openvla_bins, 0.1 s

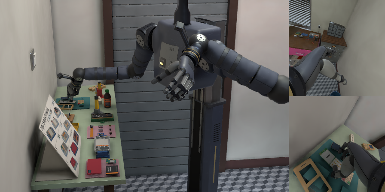R -439 25 2361, -20 93 30, -30 -35 89, 28, tips 15 17 107, 16 76 107, 6 43 75, -10 40 66, -21 39 60. L 51 -29 1236, -78 62 -6, -32 -31 90, 96, tips 15 12 123, 21 -106 124, 4 -106 125, -13 -107 122, -28 -104 102. Base. Camera 872, 0 -94 -35

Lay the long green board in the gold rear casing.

129 129 127 128 137 130 73 129 129 128 128 128 128 128 128 128 128 128 128 128 128 128 128 128 128 128 128 128 255 128 128 128 128 128 128 128 128 128 128 128 128 128 128 128 128 128 128
